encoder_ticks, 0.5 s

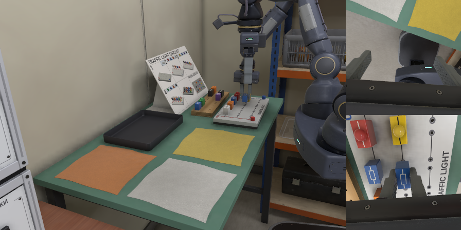R joints 13 18 -9 119 -26 38 101, 360 -340 73, 0 0 -100, -98 21 -1, 21. L joints -30 3 -14 97 -19 86 19, 369 210 323, 0 0 -100, 0 -100 0, 110. Torso joints 496. Base. Camera 390 1112 550, 21 -91 -37, -98 -20 -4
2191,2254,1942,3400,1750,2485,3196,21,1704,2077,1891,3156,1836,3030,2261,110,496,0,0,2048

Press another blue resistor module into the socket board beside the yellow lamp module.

2193,2271,1938,3402,1746,2465,3199,0,1704,2077,1891,3156,1836,3030,2261,110,496,0,0,2048
